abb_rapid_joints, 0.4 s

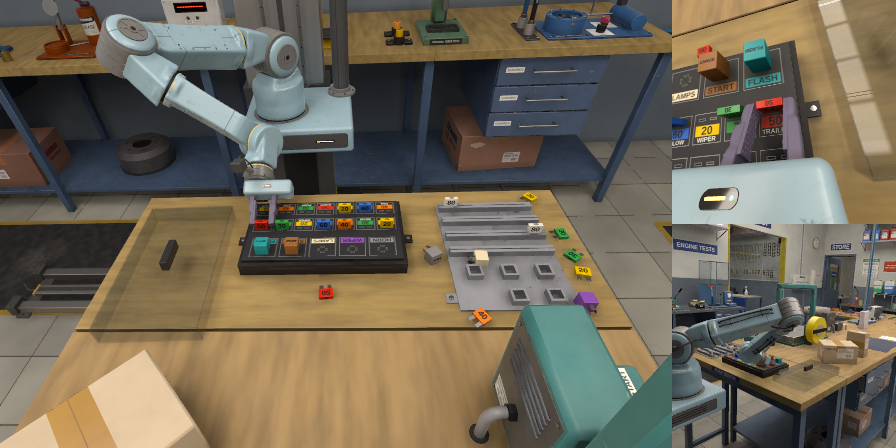R joints 45 69 54 138 38 -88 152, 558 -10 915, 88 -3 -48, -3 -100 1, 29. Torso joints 585. Base. Camera 1229 185 1485, -75 -3 -66, 1 100 -5
MoveAbsJ [44.8,69.3,53.9,138.1,37.7,-88.5,152.0], vmax, fine, tool0;
g_MoveTo 29.4;
Set_torso [585.1];
Set_base [0.0,0.0,0.0];

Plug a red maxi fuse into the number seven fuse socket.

MoveAbsJ [45.7,65.3,55.9,138.7,39.4,-84.4,150.6], vmax, fine, tool0;
Set_base [0.0,0.1,0.0];
